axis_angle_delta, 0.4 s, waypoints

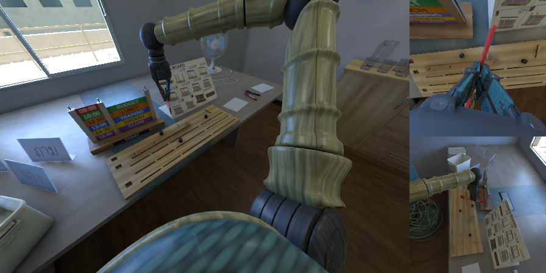R 723 -262 229, -1 -1 -100, -28 -96 1, 5. Camera 116 -50 545, 58 -43 -69, -59 -81 0

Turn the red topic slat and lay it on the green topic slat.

position: 3.5 8.2 4.2; rotation: 0.00 -0.01 -1.00 37.6; gripper: 0.0
